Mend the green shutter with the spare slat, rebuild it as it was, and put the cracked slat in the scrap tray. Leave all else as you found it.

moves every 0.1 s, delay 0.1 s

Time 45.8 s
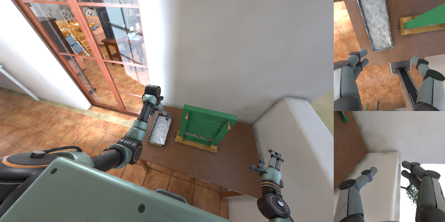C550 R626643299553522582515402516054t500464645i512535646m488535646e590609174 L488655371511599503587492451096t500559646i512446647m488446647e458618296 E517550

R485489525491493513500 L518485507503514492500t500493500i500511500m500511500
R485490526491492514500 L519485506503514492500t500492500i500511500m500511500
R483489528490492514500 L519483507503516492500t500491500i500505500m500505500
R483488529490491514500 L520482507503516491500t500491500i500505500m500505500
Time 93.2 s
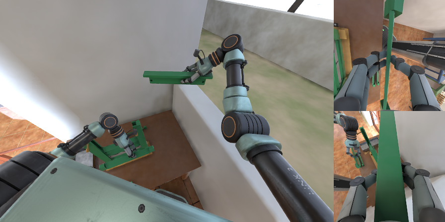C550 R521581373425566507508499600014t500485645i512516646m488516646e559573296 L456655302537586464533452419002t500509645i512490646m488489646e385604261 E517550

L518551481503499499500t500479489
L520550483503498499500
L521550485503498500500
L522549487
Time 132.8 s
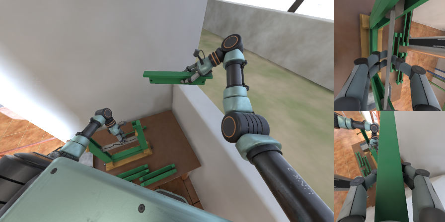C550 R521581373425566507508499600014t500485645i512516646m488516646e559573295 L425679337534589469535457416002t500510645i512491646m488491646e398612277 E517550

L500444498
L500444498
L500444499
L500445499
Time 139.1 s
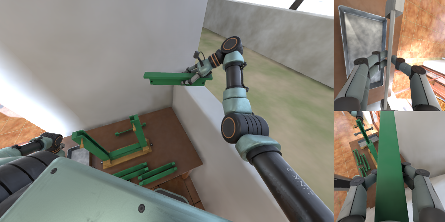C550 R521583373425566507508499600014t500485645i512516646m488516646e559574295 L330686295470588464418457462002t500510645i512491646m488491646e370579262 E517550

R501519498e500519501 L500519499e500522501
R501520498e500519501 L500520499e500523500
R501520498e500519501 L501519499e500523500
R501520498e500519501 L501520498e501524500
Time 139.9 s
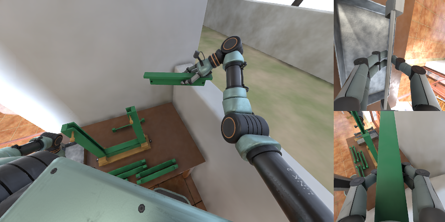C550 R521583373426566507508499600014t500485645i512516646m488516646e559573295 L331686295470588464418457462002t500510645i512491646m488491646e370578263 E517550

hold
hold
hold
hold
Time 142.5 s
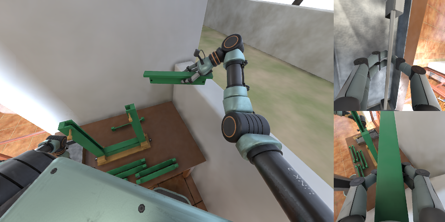C550 R521581373426566507508499600014t500485645i512516646m488516646e559573296 L330697297471589465418458461002t500510645i512491646m488491646e379595264 E517550

L501509498
hold
hold
hold
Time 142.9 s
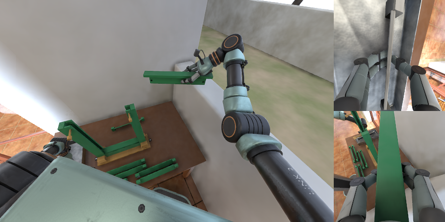C550 R521581373425566507508499600014t500485645i512516646m488516646e559573296 L330702297470589465418457461002t500510645i512491646m488491646e383600266 E517550

L501500499t500485493i500513494m500513494
Lt500495498i500505498m500505498
Lt500501500i500499500m500499500
Lt500502500i500498500m500498500
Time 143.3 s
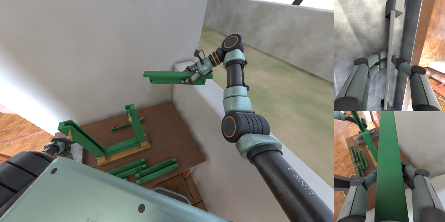C550 R521581373425566507508499600014t500485645i512516646m488516646e559573296 L330702297470589465418457461003t500511645i512491646m488490646e383600266 E517550

Lt500503500i500497500m500497500
L501498499t500503500i500496500m500496500
L504490501t500509500i500491500m500492500
L507479502t500507500
L509469502m500494500
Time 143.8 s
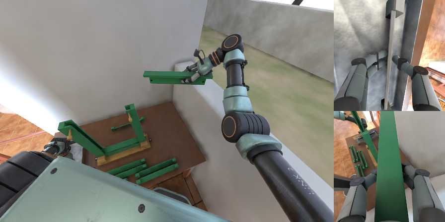C550 R521581373425566507508499600014t500485645i512516646m488516646e559573296 L331701298470589465418457461013t500516646i512486647m488486646e382599265 E517550

L508464500500501501500m500497500
L505466492499505503500
L503473483497509505500
L502484475496513507500
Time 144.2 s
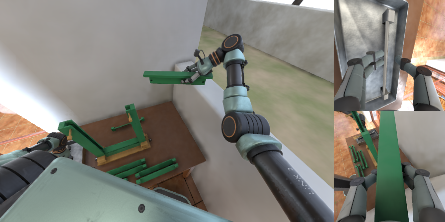C550 R521581373425566507508499600014t500485645i512516646m488516646e559573296 L333689298467588466418455464024t500521646i512480647m488480647e372583261 E517550

L503494471496515507500
L508499470496517507500
L515499475497517507500
L527498481497518506500
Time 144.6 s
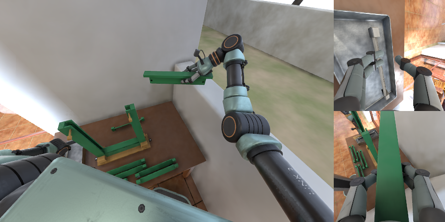C550 R521581373425566507508499600014t500485645i512516646m488516646e559573296 L334685287451582470418445484024t500521646i512480647m488480647e367570261 E517550

L538496488498518505500
L548494496499518503500
L553493503499517501500
L556491509500516499500
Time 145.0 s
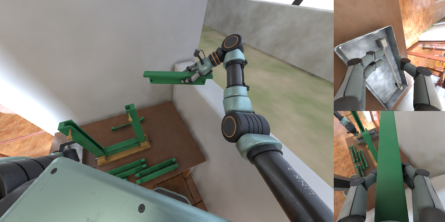C550 R521581373425566507508499600014t500485645i512516646m488516646e559573296 L349684282439577482421439507024t500521646i512480647m488480647e367571255 E517550

L554489512501514498500
L552488514501514497500
L551487516500513496500
L550486519501513495500
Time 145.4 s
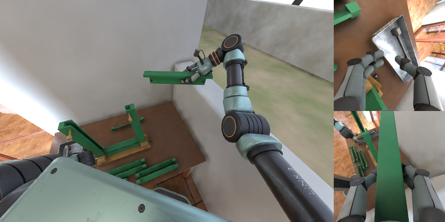C550 R521581374425566507508499600014t500485645i512516646m488516646e559572296 L371680288439579496423441524024t500521646i512480647m488480647e370580245 E517550

L550485522501513495500
L547484525501513495500
L544484528501514495500
L540486534501514495500
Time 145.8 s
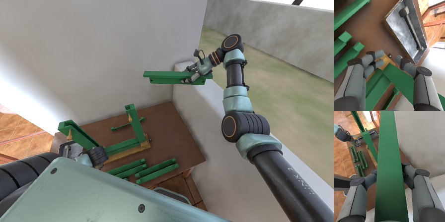C550 R521581374425566507508499600014t500485645i512516646m488516646e559572296 L392674298445583507425446538024t500521646i512480647m488480647e378592238 E517550

L535488540501514495500
L527491546501515495500
L519494549501515496500
L511499552501514497500
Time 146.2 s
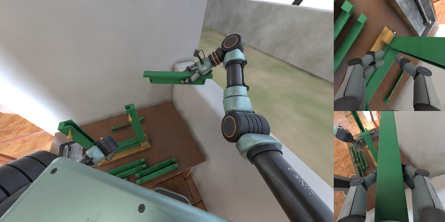C550 R521581374425566507508499600014t500485645i512516646m488516646e558572296 L406670315454587519430451553024t500521646i512480647m488480647e388606240 E517550

L505504554501513497500
L501510553500513497500
L498514552500513498500
L497519549500512498500
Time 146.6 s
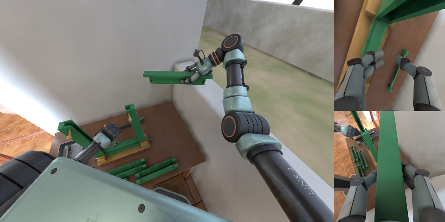C550 R521581374426566507508499600014t500485645i512516646m488516646e559573296 L410672338462589527440454565024t500521646i512480647m488480647e394613252 E517550

L497523548500511499500
L499526548500511499500
L502528547500511499500
L505527544500510500500
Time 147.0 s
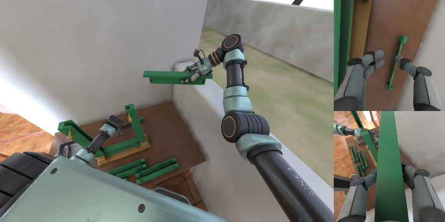C550 R521581373426566507508499600014t500485645i512516646m488516646e559573296 L409681359469590532450456575024t500521646i512480647m488480647e404619265 E517550

L507526540500509501500
L506520531500507501500
L505514521500505501500
L502506509
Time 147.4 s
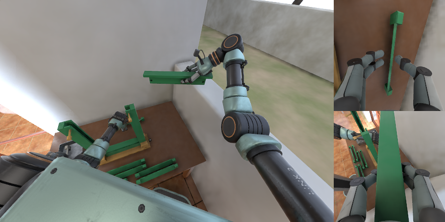C550 R521581373425566507508499600014t500485645i512516646m488516646e558573295 L411692376473590534461457581024t500521646i512480647m488480647e416621278 E517550

R500498497 L501501501500501500500
hold
hold
hold
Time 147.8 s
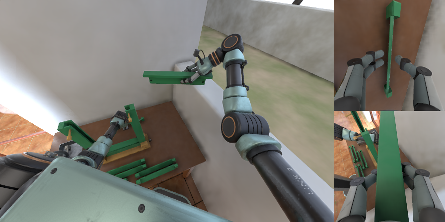C550 R521581373425566507508499600014t500485645i512516646m488516646e558573295 L411694379473590535463457582024t500521646i512480647m488480647e419621281 E517550

hold
L499505503
Rm500484494 L498511506
L498513507
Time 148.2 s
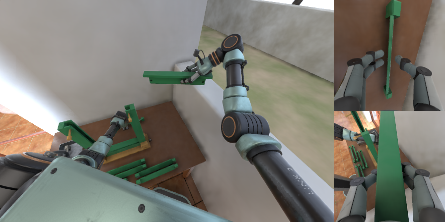C550 R521581373425566507508499600014t500485645i512516646m488516646e558573296 L411696380473590535463457582024t500521646i512480647m488480647e419621282 E517550

L498513507
L498512507
L498510505
L499504502
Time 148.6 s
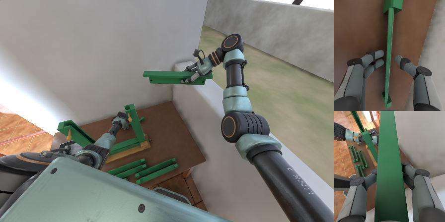C550 R521581373425566507508499600014t500485645i512516646m488516646e558573295 L410702383473590535463457582024t500521646i512480647m488480647e423620288 E517550

hold
hold
L500498498
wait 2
Lt500495500i500505500m500505500
hold
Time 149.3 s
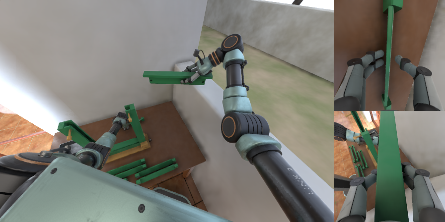C550 R521581373425566507508499600014t500485645i512516646m488516646e558573295 L410703384473590535463457582024t500521646i512480647m488480647e424619290 E517550

Lt500495500i500505500m500505500
Lt500495500i500505500m500505500
Lt500495500i500505500m500505500
Lt500495500i500505500m500505500
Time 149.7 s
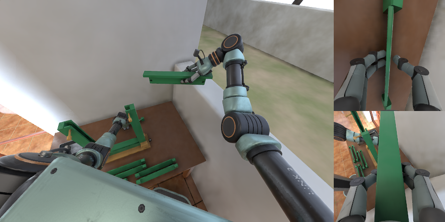C550 R521581373425566507508499600014t500485645i512516646m488516646e558573295 L409703384473590535463457582013t500515646i512485647m488485647e424619289 E517550

Lt500495500i500505500m500505500
Lt500497500i500505500m500505500
Lt500495498i500504499m500503499
Lt500487493i500509495m500509495
Lt500479488i500515492m500515492
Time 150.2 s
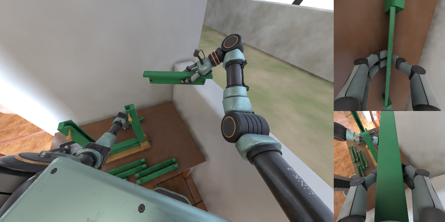C550 R521581373425566507508499600014t500485645i512516646m488516646e558573295 L409703384473590535463457582004t500511646i512490647m488490647e424619290 E517550

Lt500479488i500516492m500516492
L501493499i500517492m500517492
L501485499
L500479499
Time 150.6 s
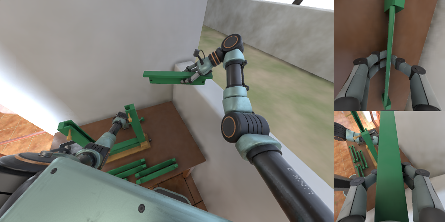C550 R521581373425566507508499600014t500485645i512516646m488516646e558573295 L410702384473590535463457582002t500509645i512490646m488490646e424619289 E517550

L500477498
L500482498
L501490498
hold
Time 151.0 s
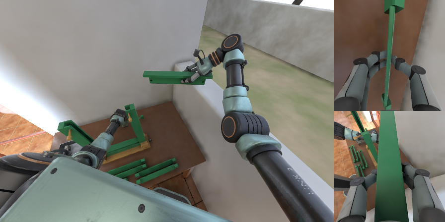C550 R521581373425566507508499600014t500485645i512516646m488516646e558573295 L410694384473590535463457582002t500509645i512490646m488490646e420619286 E517550

hold
hold
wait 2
R501495498e501493501 L500495499e502496503
R501489498e501487501 L500489499e502490503
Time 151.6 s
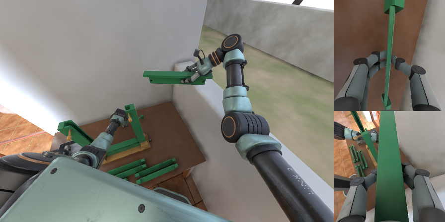C550 R521581373425566507508499600014t500485645i512516646m488516646e558573295 L410694384473590535463457582002t500509645i512490646m488490646e420619286 E517550

R501482498e501480501 L500482499e502482503
R501476497e501475501 L501476498e501478502
R501471497e501472501 L501470498e500476501
R501470497e501471502 L500470498e500477501
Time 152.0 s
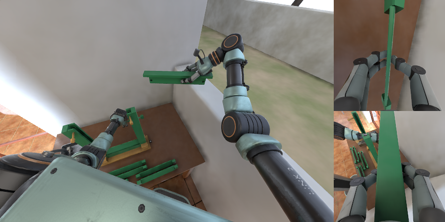C550 R521581373425566507508499600014t500485645i512516646m488516646e558574295 L410694383473590535463457582002t500509645i512490646m488490646e420621286 E517550

R501474497e501473501 L500473499e501477502
R501476498e501474501 L500476498e502478502
R501477498e501475501 L501476499e502478502
R501476498e501475501 L501477499e502478502
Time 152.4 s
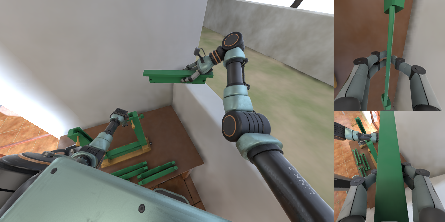C550 R521579373425566507508499600014t500485645i512516646m488516646e559573296 L410693384473590535463457582002t500509645i512490646m488490646e419620286 E517550

R501477497e501476501 L501477499e502478503
R501479497e501477501 L501478498e502479502
R501479497e501477501 L500478498e502479502
R501477497e501476501 L500477498e502478502
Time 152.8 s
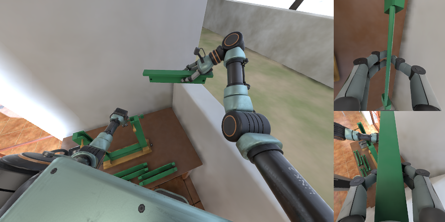C550 R521580373425566507508499600014t500485645i512516646m488516646e559573296 L410693384473590535463457582002t500509645i512490646m488490646e419620286 E517550

R501476497e501475501 L500477498e502478503
R501480497e501476500 L501479498e503478503
R501485498e501480500 L501485498e505479504
R501492498 L501491499
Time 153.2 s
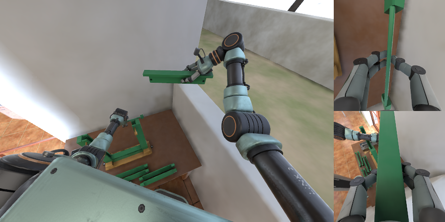C550 R521581373426566507508499600014t500485645i512516646m488516646e559573295 L410694383473590535463457582002t500509645i512490646m488490646e420621286 E517550

hold
hold
hold
hold
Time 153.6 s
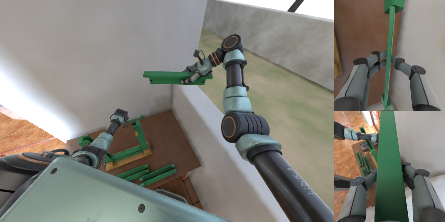C550 R521582373425566507508499600014t500485645i512516646m488516646e558573295 L410694384473590535463457582002t500509645i512490646m488490646e420619286 E517550

L498490496501496499500
L495480495501492498500
L492469493501487496500
L490461491500484495500
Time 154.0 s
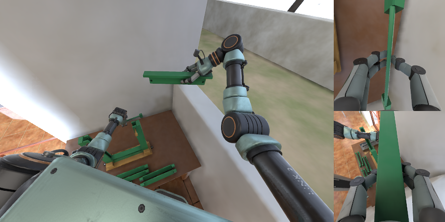C550 R521581373425566507508499600014t500485645i512516646m488516646e558573295 L408690383473590533456457579002t500509645i512490646m488490646e418619285 E517550

L488456490500482495500
L488455490501481495500
L488454489501481494500
L489453488501481494500
